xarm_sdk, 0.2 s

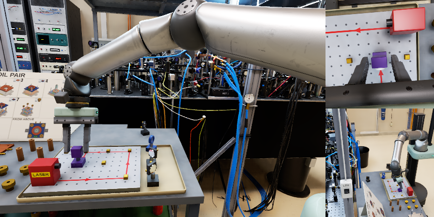R 554 -391 75, 0 30 -95, 100 2 0, 42. Camera 357 80 334, -12 -96 -27, -99 11 4
arm.set_servo_cartesian([554.4, -390.7, 75.4, 179.8, -17.3, 91.4])
arm.set_gripper_position(326)

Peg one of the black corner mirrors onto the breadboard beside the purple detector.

arm.set_servo_cartesian([548.4, -401.5, 98.2, 177.2, -14.8, 94.4])
